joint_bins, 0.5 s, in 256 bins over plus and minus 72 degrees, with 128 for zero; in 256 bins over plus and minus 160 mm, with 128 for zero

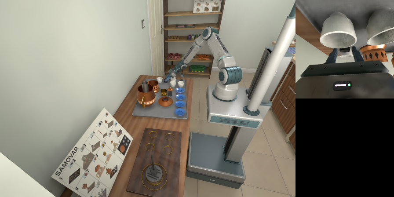R joints 68 57 27 104 -90 -17 30, 553 -348 47, 70 8 -71, -11 99 0, 48. Torso joints 565. Camera 304 965 827, 27 -75 -61, -96 -28 -8

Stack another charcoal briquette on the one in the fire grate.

127 131 128 126 130 128 125 19 128
